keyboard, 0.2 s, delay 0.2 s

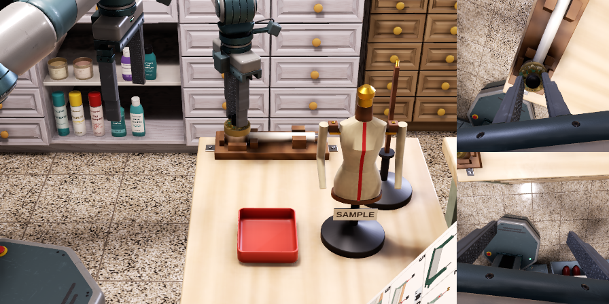R -197 668 1198, 0 100 0, -22 0 -98, 128. L 4 839 1403, 0 100 0, 48 0 -88, 33. Camera 924, -1 55 83, 100 2 0

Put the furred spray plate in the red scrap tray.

L> e24
